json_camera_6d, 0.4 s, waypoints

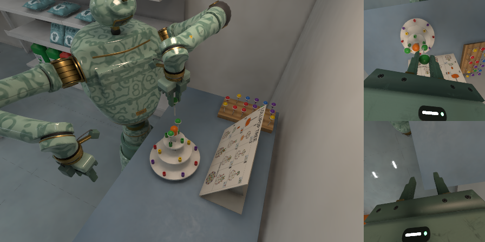R -312 178 657, 0 66 75, 93 27 -24, 45. L -28 -77 757, -2 61 79, 70 -55 45, 26. Base. Camera 892, 1 -67 -74
{"right": {"position": [-0.312, 0.178, 0.657], "rotation": [0.364, -0.702, 0.612, 0.931, 0.274, -0.239], "gripper": 0.045}, "left": {"position": [-0.028, -0.077, 0.757], "rotation": [-0.710, -0.566, 0.418, 0.703, -0.552, 0.447], "gripper": 0.026}, "base": [0.000, 0.000, 0.000]}

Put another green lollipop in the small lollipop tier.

{"right": {"position": [-0.312, 0.178, 0.657], "rotation": [0.364, -0.702, 0.612, 0.931, 0.274, -0.240], "gripper": 0.045}, "left": {"position": [-0.065, -0.025, 0.792], "rotation": [-0.772, -0.520, 0.365, 0.634, -0.595, 0.494], "gripper": 0.023}, "base": [0.000, 0.000, 0.000]}
